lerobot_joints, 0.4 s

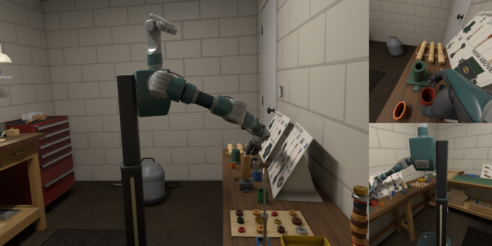R joints 67 12 -101 51 133 -42 -37, 557 113 58, -42 26 -87, 53 84 0, 56, tips 15 11 125, 23 82 125, 7 82 125, -10 40 66, -21 39 59. Torso joints 799. Base. Camera -111 -1448 515, 20 97 -14, 98 -21 -5
{"j1.pos": 67.1, "j2.pos": 11.7, "j3.pos": -101.1, "j4.pos": 51.1, "j5.pos": 133.3, "j6.pos": -42.0, "j7.pos": -37.4, "grip.pos": 58, "thumb_x.pos": 15.1, "thumb_y.pos": 11.2, "thumb_z.pos": 124.5, "index_x.pos": 23.4, "index_y.pos": 82.2, "index_z.pos": 125.1, "middle_x.pos": 6.7, "middle_y.pos": 82.5, "middle_z.pos": 125.1, "ring_x.pos": -9.6, "ring_y.pos": 40.0, "ring_z.pos": 65.6, "little_x.pos": -21.4, "little_y.pos": 39.4, "little_z.pos": 59.4, "t1.pos": 799.0, "forward.pos": 0.0, "left.pos": 0.0, "turn_left.pos": 0.0}

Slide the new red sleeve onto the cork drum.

{"j1.pos": 65.3, "j2.pos": 11.0, "j3.pos": -100.2, "j4.pos": 49.2, "j5.pos": 133.0, "j6.pos": -41.5, "j7.pos": -39.0, "grip.pos": 43, "thumb_x.pos": 15.1, "thumb_y.pos": 18.9, "thumb_z.pos": 124.6, "index_x.pos": 23.3, "index_y.pos": 74.5, "index_z.pos": 125.5, "middle_x.pos": 6.3, "middle_y.pos": 74.8, "middle_z.pos": 125.1, "ring_x.pos": -9.6, "ring_y.pos": 40.0, "ring_z.pos": 66.6, "little_x.pos": -21.4, "little_y.pos": 38.9, "little_z.pos": 59.7, "t1.pos": 799.0, "forward.pos": 0.0, "left.pos": 0.0, "turn_left.pos": 0.0}
